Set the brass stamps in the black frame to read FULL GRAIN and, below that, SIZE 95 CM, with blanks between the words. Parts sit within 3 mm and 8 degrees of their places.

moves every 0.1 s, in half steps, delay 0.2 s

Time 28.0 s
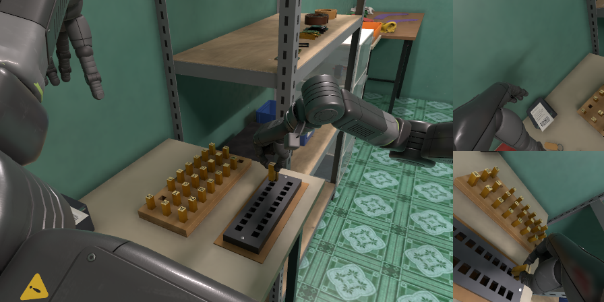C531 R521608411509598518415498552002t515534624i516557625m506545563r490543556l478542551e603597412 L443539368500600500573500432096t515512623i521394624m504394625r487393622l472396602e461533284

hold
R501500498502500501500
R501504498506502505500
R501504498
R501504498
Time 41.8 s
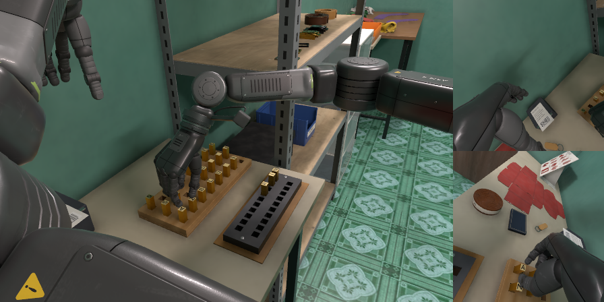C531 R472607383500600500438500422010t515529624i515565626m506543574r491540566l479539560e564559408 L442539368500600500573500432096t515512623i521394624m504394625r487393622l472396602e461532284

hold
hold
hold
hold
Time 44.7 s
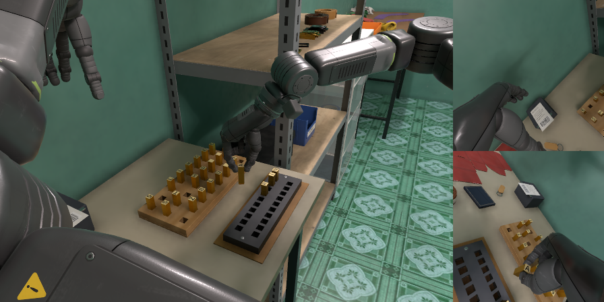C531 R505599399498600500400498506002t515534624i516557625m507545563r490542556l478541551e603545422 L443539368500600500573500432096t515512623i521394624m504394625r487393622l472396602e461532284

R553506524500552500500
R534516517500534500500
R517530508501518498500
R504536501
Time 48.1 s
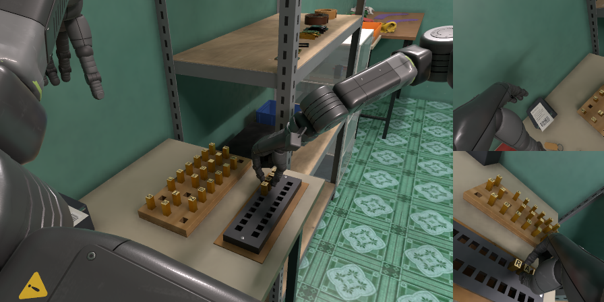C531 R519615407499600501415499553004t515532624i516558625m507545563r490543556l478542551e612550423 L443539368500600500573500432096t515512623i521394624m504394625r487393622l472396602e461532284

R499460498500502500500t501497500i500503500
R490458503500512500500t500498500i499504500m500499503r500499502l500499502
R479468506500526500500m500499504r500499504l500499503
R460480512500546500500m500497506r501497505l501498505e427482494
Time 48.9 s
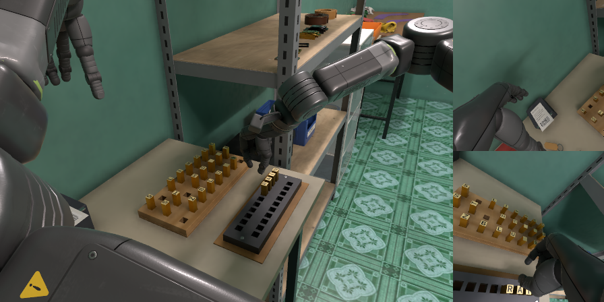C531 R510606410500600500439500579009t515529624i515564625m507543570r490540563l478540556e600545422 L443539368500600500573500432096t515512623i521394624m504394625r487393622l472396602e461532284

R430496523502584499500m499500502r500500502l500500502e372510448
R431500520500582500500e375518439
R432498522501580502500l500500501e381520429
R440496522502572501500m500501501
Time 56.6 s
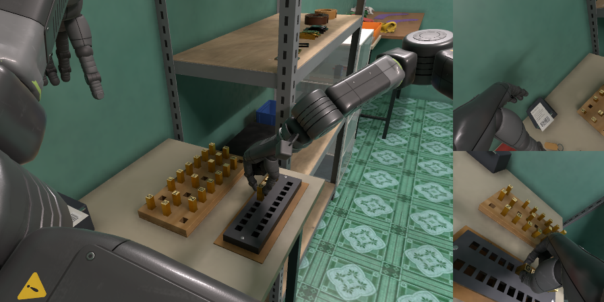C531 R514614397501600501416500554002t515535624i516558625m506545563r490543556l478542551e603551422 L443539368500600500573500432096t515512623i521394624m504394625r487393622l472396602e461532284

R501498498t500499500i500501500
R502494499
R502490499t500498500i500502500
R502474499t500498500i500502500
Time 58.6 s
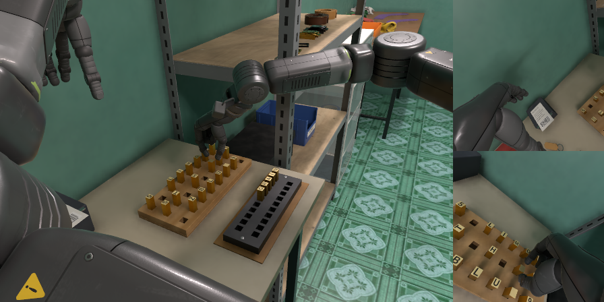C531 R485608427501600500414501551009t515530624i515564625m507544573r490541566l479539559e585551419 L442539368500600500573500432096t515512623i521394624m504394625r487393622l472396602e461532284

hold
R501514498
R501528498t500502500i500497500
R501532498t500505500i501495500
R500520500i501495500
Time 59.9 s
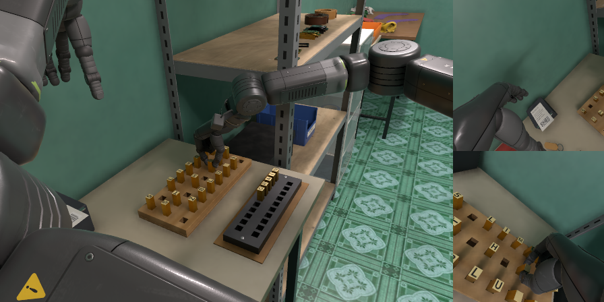C531 R484614428500600500414500551002t515534624i516558625m507544573r490541565l479539559e584554418 L443539368500600500573500432096t515512623i521394624m504394625r487393622l472396602e461532284

R511440486m500500497r500500497l500500498e506466500
R521448473m500500497r500500497l500500498
R534460454
R545474441501500502500m500500497r500501497l500501498
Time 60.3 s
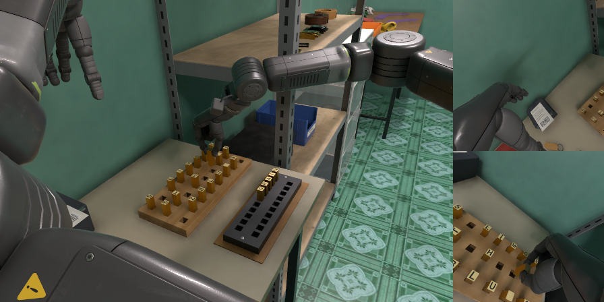C531 R485605427500600500414500551001t515535624i516558625m507544568r490540561l479539555e585549419 L443539368500600500573500432096t515512623i521394624m504394625r487393622l472396602e461532284

R554488428
R560494420m500500497l500501498e538490508
R563498417500502500500e533488505
R562498419m500501498r499501499l500501499e528490504
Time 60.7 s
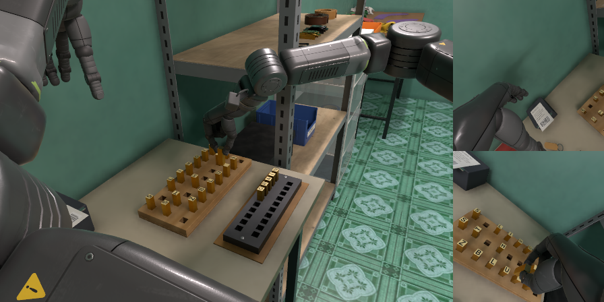C531 R492599418499600500414499551001t515535624i516558625m507544565r490541558l479540553e593546420 L443539368500600500573500432096t515512623i521394624m504394625r487393622l472396602e461532284

R556498427500502500500e520496503
R548500436e515494502
R536506452500500500500r500501499
R524516468
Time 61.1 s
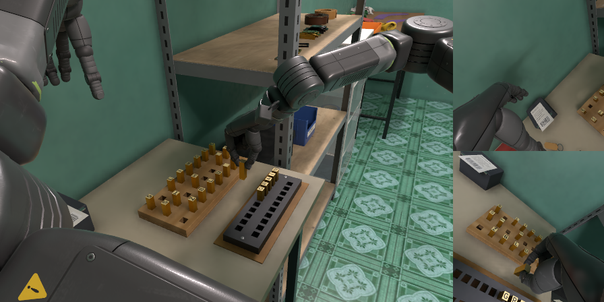C531 R505599400499600501415498552002t515535624i516558625m507545563r490542557l478541551e599544421 L443539368500600500573500432096t515512623i521394624m504394625r487393622l472396602e461532284

R514530483
R506536492
R501534498
R501526498
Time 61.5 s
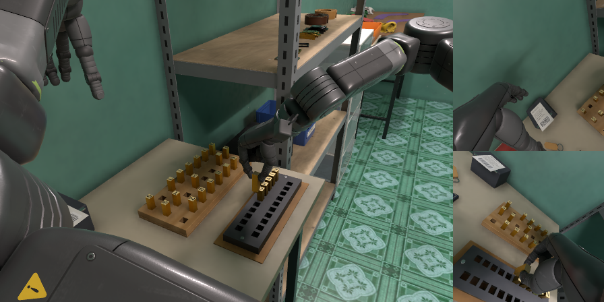C531 R511602393498600501415498552002t515535624i516558625m507545562r490543556l478542551e600545422 L443539368500600500573500432096t515512623i521394624m504394625r487393622l472396602e461532284

R500514500
hold
hold
hold
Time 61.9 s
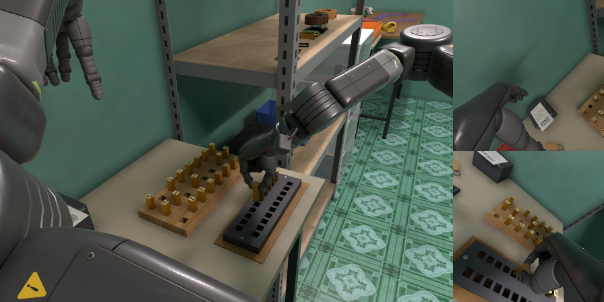C531 R511608393499600501415498552002t515535624i516558625m507545562r490543556l478542551e600549422 L443539368500600500573500432096t515512623i521394624m504394625r487393622l472396602e461532284

R501502498502500499500
R501508498
R501514498
R502516499
hold
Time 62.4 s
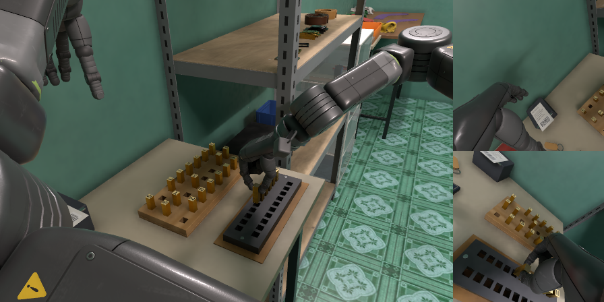C531 R511610393499600501415498552002t515535624i516558625m507545562r490543556l478542551e599549422 L443539368500600500573500432096t515512623i521394624m504394625r487393622l472396602e461532284

R502504499
hold
R501498498
hold
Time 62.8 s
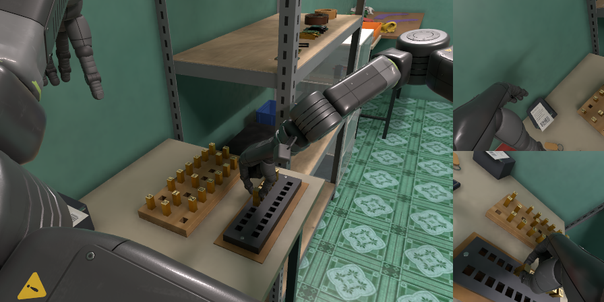C531 R511612393499600501415498552002t515535624i516558625m507545562r490543556l478542551e599551422 L443539368500600500573500432096t515512623i521394624m504394625r487393622l472396602e461532284

R501502498
R501510498
R502514499
R500510500
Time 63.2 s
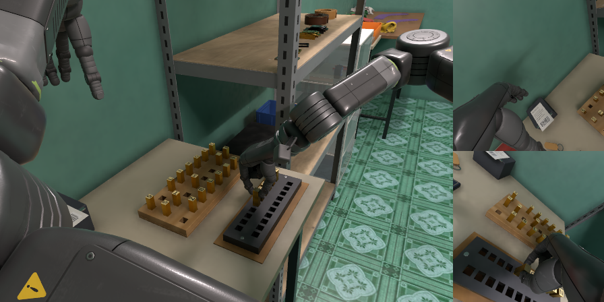C531 R511612393499600502415498552002t515535624i516558625m507545562r490543556l478542551e599551422 L443539368500600500573500432096t515512623i521394624m504394625r487393622l472396602e461532284

Rt500506498i501495498
Rt499500500i500499500
R501496498t500499500i500501500
R501494498t500498500i500501500
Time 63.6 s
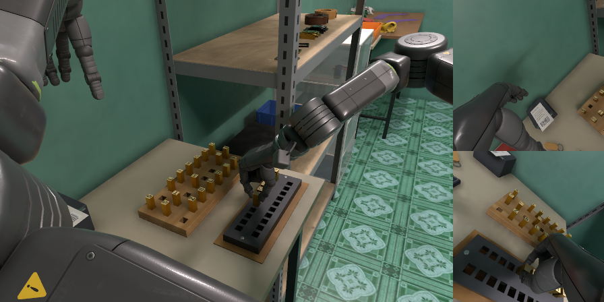C531 R511615393499600501415498552002t515535624i516558625m507545562r490543556l478542551e599552422 L443539368500600500573500432096t515512623i521394624m504394625r487393622l472396602e461532284

R501484498t501498500i500502500
R502466499t500498500i499503500e502476499
R493458504t500498500i499503500m500500501r500500501l500500501
R476462511i500503500m500499505r500500503l500500503
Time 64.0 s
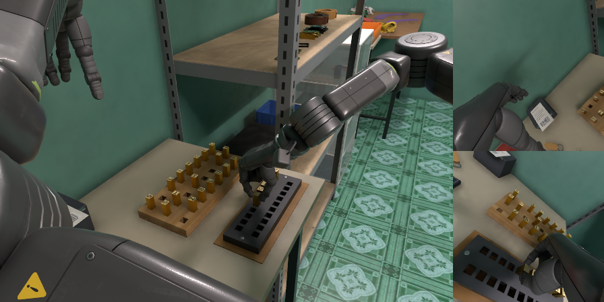C531 R511614393499600501415498552005t515532624i516560625m507545562r490543556l478542551e599552422 L443539368500600500573500432096t515512623i521394624m504394625r487393622l472396602e461532284

R450474523499500498500t500499500i500502500m500499504r500499503l500499503
R427486536t500499500m499499507r500498507l501498505
R413494543498498499500e442500486
R413498543m500501504r500500504l500500503e439500483
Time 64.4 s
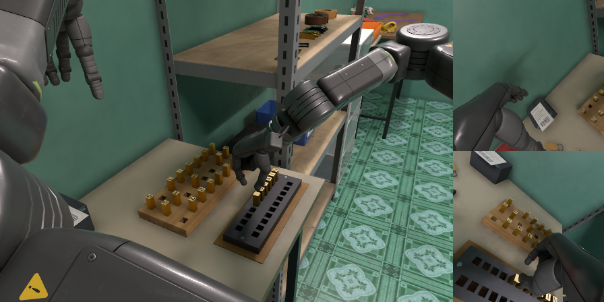C531 R506607395499600501415499552009t515530624i515564626m507544566r490542559l478541553e596547421 L443538368500600500573500432096t515512623i521394624m504394625r487393622l472396602e461532284

R425500537500498500500m500500502r500500502l500500502
R447508526m500500502r500500502
R469508515m500500502
Rm500500502l501500501
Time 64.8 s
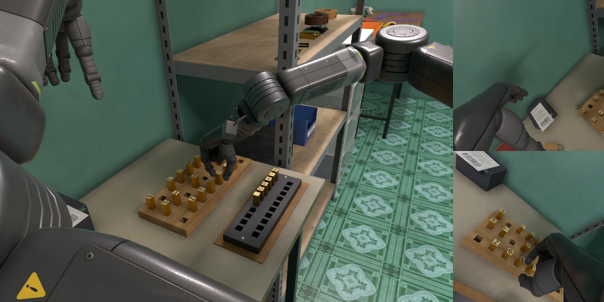C531 R491606403501600500414500551010t515530624i515564626m506544571r490541564l478540557e584547418 L442539368500600500573500432096t515512623i521394624m504394625r487393622l472396602e461532284

R498498501m500500502
hold
hold
R502514499
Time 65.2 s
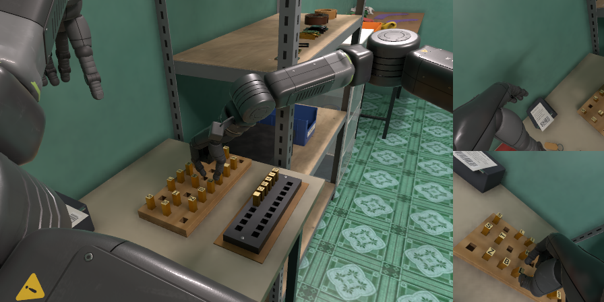C531 R485608406501600500414500551009t515530624i515564626m506544574r490541566l479540559e581549417 L443539368500600500573500432096t515512623i521394624m504394625r487393622l472396602e461532284

R502530499t500502500i500497500
R502532499t500504500i500495500
R502520499t500504500i500494500
R502510499t500504500i501494500
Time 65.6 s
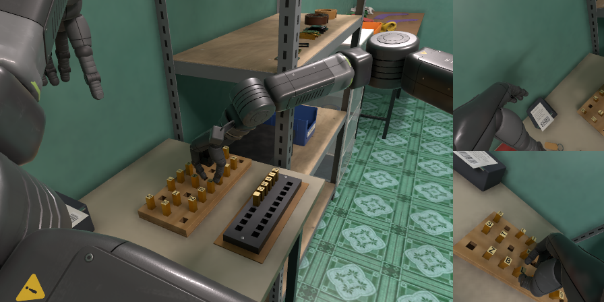C531 R485611406500600500414500551009t515530624i515564626m506544574r490541566l479540559e581551417 L443539368500600500573500432096t515512623i521394624m504394625r487393622l472396602e461532284

R502504499t500504500i501494500
R502502499t500502499i500496499
R502500499t501507498i501493497m500500498r500500498l500500499
R502490499t501511496i502489495m500500497r500500497l500500497
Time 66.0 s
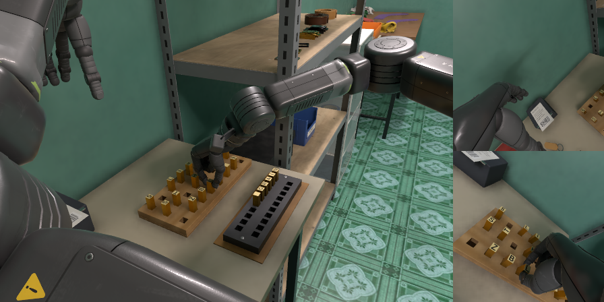C531 R485614406500600500414500551003t515533624i516559626m506544574r490541566l479540559e581552417 L443539368500600500573500432096t515512623i521394624m504394625r487393622l472396602e461532284

R501476498m500500497
R501456498t501512496i502489496m500500497r500500497l501500498e502476499
R505442496m500500497r500500497l501501498e504468499
R517440489t501511497m500500497l501501498e511468501
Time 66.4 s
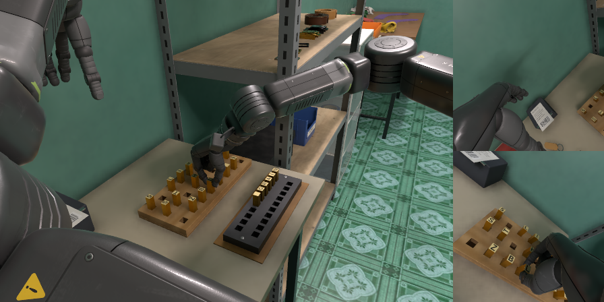C531 R485613406500600500414500551002t515534624i516557625m506544572r490541563l479540557e581552417 L442539368500600500573500432096t515512623i521394624m504394625r487393622l472396602e461532284

R532446474m500500497r500500497l500500498e525472505
R556462456501500502500m500500497l500500498e536480510
R575474444501502502500e545482512
R584490438m500500497r500501497l500501498e545490512
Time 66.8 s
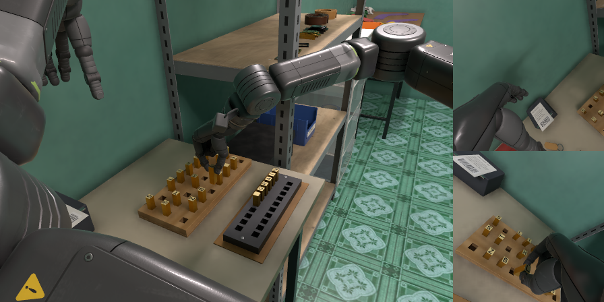C531 R488602404500600500414500551002t515534624i516557625m507544568r490540560l479540554e584546418 L443539368500600500573500432096t515512623i521394624m504394625r487393622l472396602e461532284

R579496441500502500500e540490509
R561508453
R541516469500502500500t502511497m500501498r500501499l500501499
R521530486
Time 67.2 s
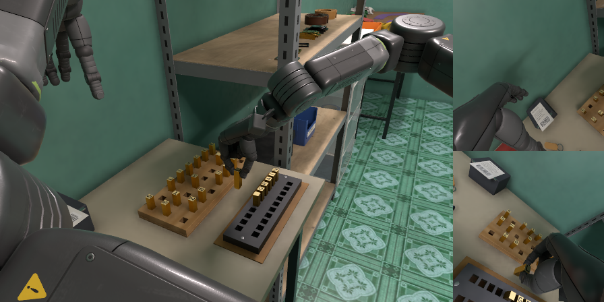C531 R503599392499600501415498552002t515534624i516557625m507544565r490541557l478541552e593543420 L443538368500600500573500432096t515512623i521394624m504394625r487393622l472396602e461532284

R507538494500500500500
R501536498r499501499
R501526498
R501512498
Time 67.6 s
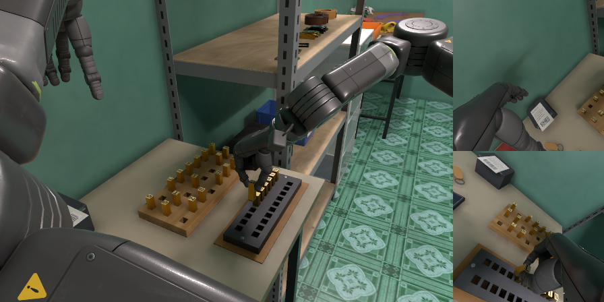C531 R508603389499600501415498553002t515534624i516557625m507545563r490542556l478542551e595546421 L443539368500600500573500432096t515512623i521394624m504394625r487393622l472396602e461532284

hold
hold
hold
R500500500501500496500
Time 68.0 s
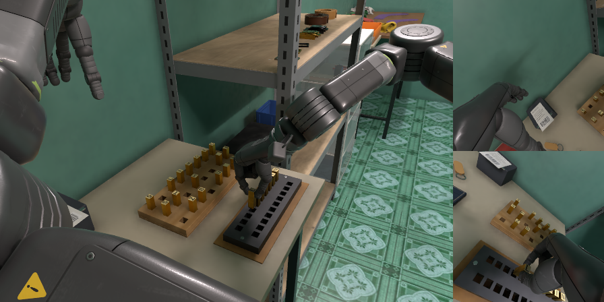C531 R508608388499600501415498552002t516534624i516557625m507545563r490543556l478542551e594548421 L443539368500600500573500432096t515512623i521394624m504394625r487393622l472396602e461532284

R500504500502500493500
R499504498
R501506498
R502510499
R502514499
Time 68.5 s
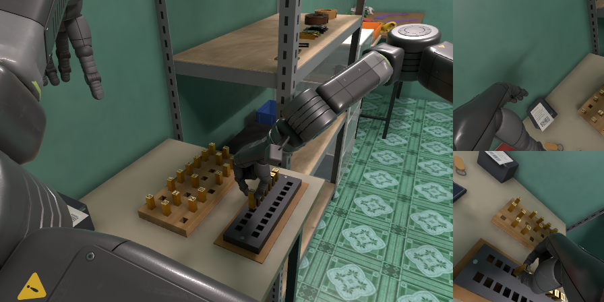C531 R508609388502600502415500552002t516534624i516557625m507545563r490543556l478542551e592548420 L443539368500600500573500432096t515512623i521394624m504394625r487393622l472396602e461532284

R502510499
hold
hold
hold
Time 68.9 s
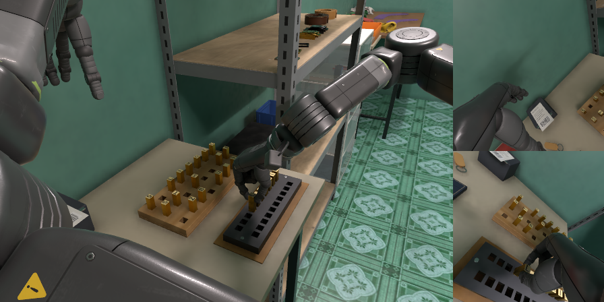C531 R508612389502600502415500552002t516534624i516557625m507545563r490543556l478542551e592549420 L443539368500600500573500432096t515512623i521394624m504394625r487393622l472396602e461532284

R501506498
R502514499
R502514499
R502508499t501509498i501492498
Rt500503499i500497499
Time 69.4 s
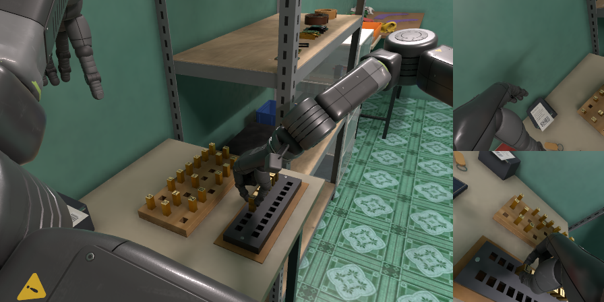C531 R508614388502600502415500552002t516534624i516557625m507545563r490543556l478542551e592550421 L443539368500600500573500432096t515512623i521394624m504394625r487393622l472396602e461532284

R501496498t500499500i500500499
Rt500498500i500501500
R499490498t500498500i500502500e498490499
R500476500t500498500i500502500e499480498
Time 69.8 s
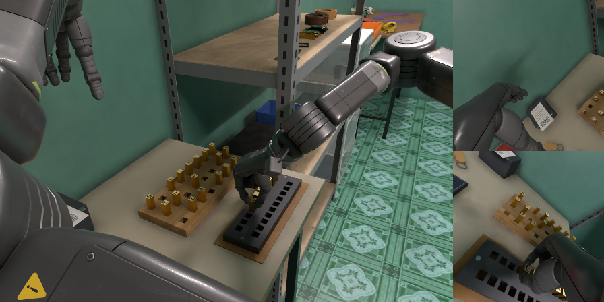C531 R508615388502600502415500552003t515534624i516558626m507545563r490543556l478542551e592551421 L443539368500600500573500432096t515512623i521394624m504394625r487393622l472396602e461532284

R498460501t501497500i500503500
R485458506t500498500i499503500m500500502r500499501l500499501
R467466514i499503500m500498504r500500503l501498503
R443482525498498501500m500497505r500499503l501497504
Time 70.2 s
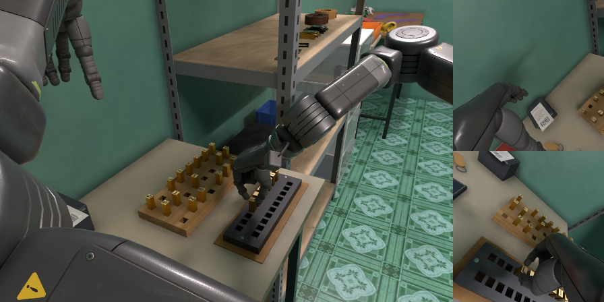C531 R508612389502600502415500552007t515531624i516560625m507545563r490543556l478542551e592548420 L443539368500600500573500432096t515512623i521394624m504394625r487393622l472396602e461532284

R420490534m500500505r500499506l501499505
R404496543m500500504l500499503e440504480
R397498545e432502474
R393498548499498502500m499500502r500500502l500500502e426510470
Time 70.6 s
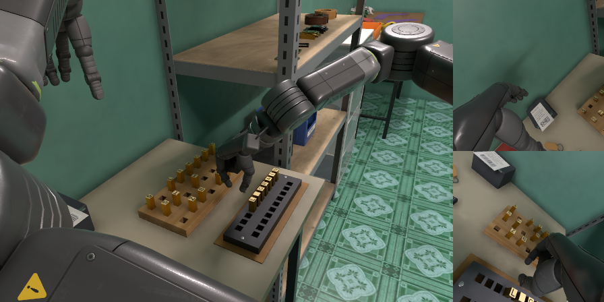C531 R497607393502600501414501552009t515529624i515564625m507543568r490541560l479539555e587547419 L443539368500600500573500432096t515512623i521394624m504394625r487393622l472396602e461532284

R393498546m499500502r500500502e423518464
R402498544m500500502r500500502e426518461
R415498538m500500502r500500502l501500502e434518459
R440504528m500500502e450520467
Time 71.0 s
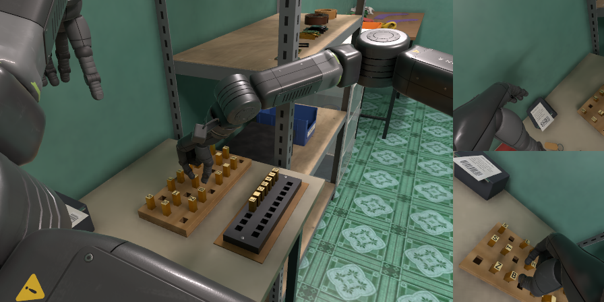C531 R476607403502600500414501551009t515529624i515564625m506543571r490541564l478539558e572548413 L442539368500600500573500432096t515512623i521394624m504394625r487393622l472396602e461532284

R460508518m500501502e463516473
R482508510501500502500
Rr500499500
hold
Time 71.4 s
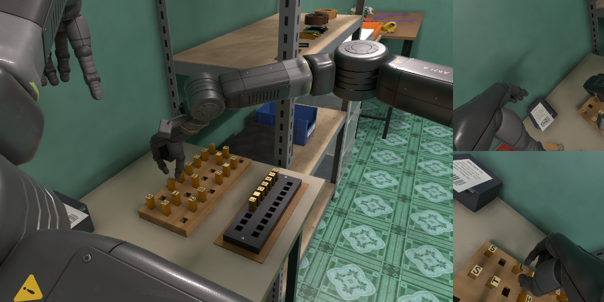C531 R462607408501600500414501551009t515529624i515564625m506543573r490541566l479539560e561551406 L442539368500600500573500432096t515512623i521394624m504394625r487393622l472396602e461532284

R502498499501500502500
R502498499
hold
R502506499
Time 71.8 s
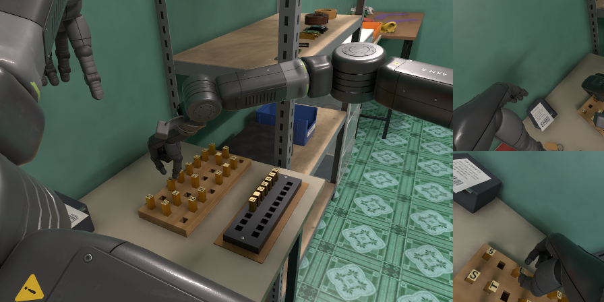C531 R461608409500600500414500551010t515529624i515564625m506544574r490540566l479539560e561552405 L443539368500600500573500432096t515512623i521394624m504394625r487393622l472396602e461532284

R502520499
R502530499t500505500i501495500
R502526499
R502516499t500505500i501495500
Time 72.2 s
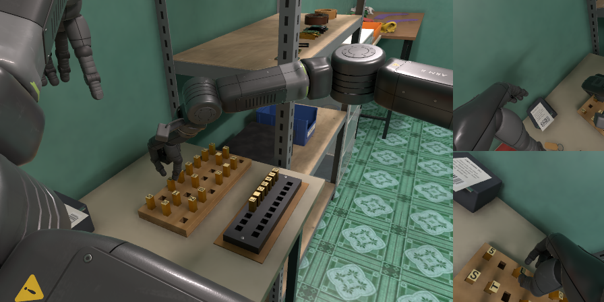C531 R460610409500600500414500551010t515529624i515564625m506544574r490540566l479539560e560553405 L442539368500600500573500432096t515512623i521394624m504394625r487393622l472396602e461532284

R502506499t500505500i500495500
Rt500501500i500499500
R504502499t500505498i500495498m500500499r500500499l500500499
R504496499t501510496i502491496m500500497r500500497l500500497
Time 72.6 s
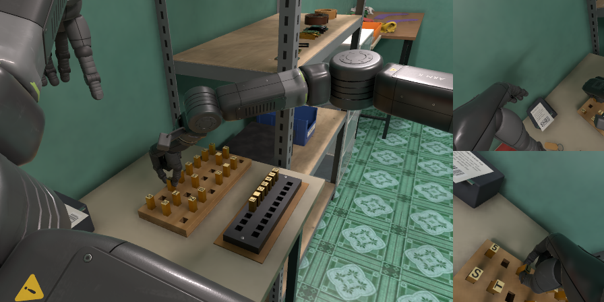C531 R460614409500600500414500551003t515534625i516559626m506544574r490540566l479539560e560555405 L442539368500600500573500432096t515512623i521394624m504394625r487393622l472396602e461532284

R502486499t501512496i502489496l501500497
R502466499t501511497m500500497r500500497
R502446499m500500497r500500497l501501498
R511436495m500500497l500500498e507466504
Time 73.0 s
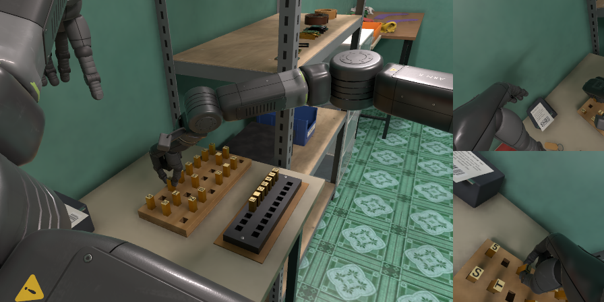C531 R460614409500600500414500551001t515535624i516558625m506544572r490540563l479539557e560555405 L442539368500600500573500432096t515512623i521394624m504394625r487393622l472396602e461532284

R525442486m500500497r500500497l500500498e520462511
R548454473m500500497l500500498
R570470461m500500497r500501497l500501498
R588482451
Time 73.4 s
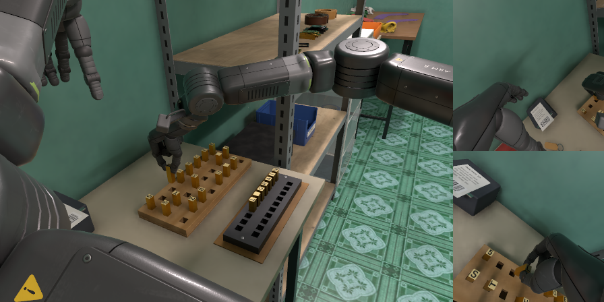C531 R462603408500600500414500551001t515535624i516558625m507544568r490540560l479540555e563549406 L442539368500600500573500432096t515512623i521394624m504394625r487393622l472396602e461532284

R600490443501502502500m500500497r500501498l500501498
R603496440e567484530
R607498439e564484525
R602498443m500501499r500501499l500501499e556486519
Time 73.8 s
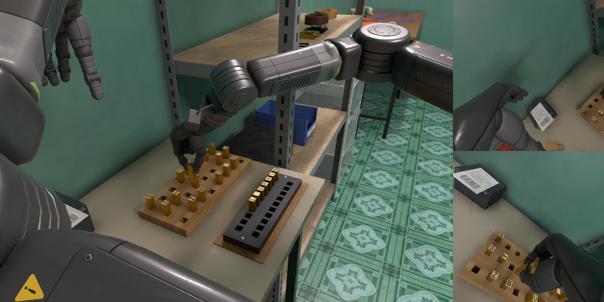C531 R478599399499600501414499551001t515535624i516558625m507544565r490541558l478541553e575545413 L442539368500600500573500432096t515512623i521394624m504394625r487393622l472396602e461532284

R593500447499502498500e546492515
R573504458
R553512468r499502499
R530522481500500500500
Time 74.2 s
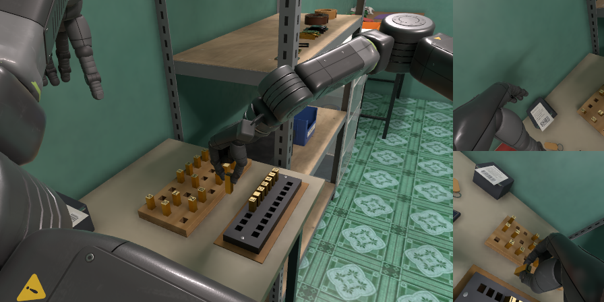C531 R498599388498600501415498552002t515535624i516558625m507545563r490541556l478542551e587542418 L443539368500600500573500432096t515512623i521394624m504394625r487393622l472396602e461532284

R514534492
R503536497
R502532499
R501520498
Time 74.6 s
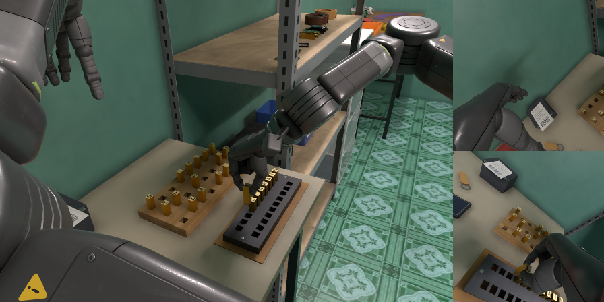C531 R505602384498600501415498552002t515535624i516558625m507545563r490543556l478542551e590544419 L443539368500600500573500432096t515512623i521394624m504394625r487393622l472396602e461532284

hold
hold
hold
R501502498502500499500
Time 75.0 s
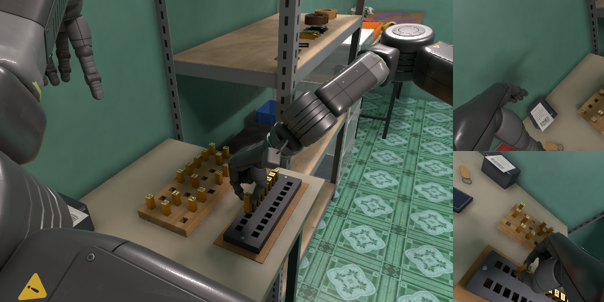C531 R506608384499600501415498552002t515535624i516558625m507545563r490543556l478542551e589547419 L443539368500600500573500432096t515512623i521394624m504394625r487393622l472396602e461532284

R501510498
R501516498502500499500
R501518498e496504499
hold
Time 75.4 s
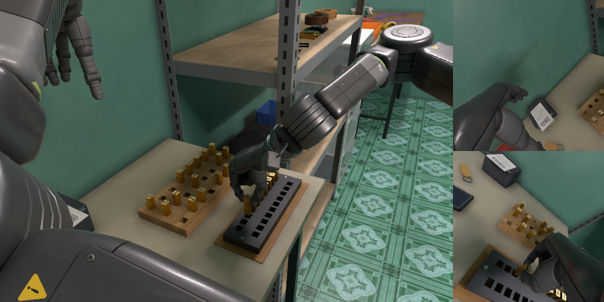C531 R506609384499600502415498552002t515535624i516558625m507545563r490543556l478542551e588548419 L443539368500600500573500432096t515512623i521394624m504394625r487393622l472396602e461532284

R502502499
hold
hold
hold
R502506499
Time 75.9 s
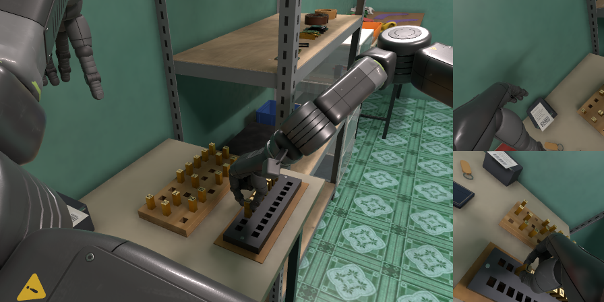C531 R506612384499600502415498552002t515535624i516558625m507545563r490543556l478542551e588548419 L443539368500600500573500432096t515512623i521394624m504394625r487393622l472396602e461532284

R502514499
R502514499
R501508498t502508498i501492498
Rt500503499i500497499
R501498498t500499500i500501500
